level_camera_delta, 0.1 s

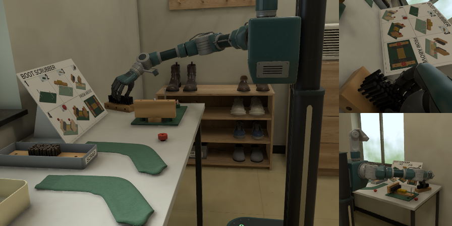R -252 359 1562, -37 93 -4, -53 -25 -81, 29, tips 15 25 124, 21 68 125, 4 69 125, -12 71 121, -28 67 109. Base. Camera 1176, -1 27 96, 100 5 0

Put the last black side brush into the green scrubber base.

R500498499500500500484t503532488i499481494m501489496r500496499l500498500
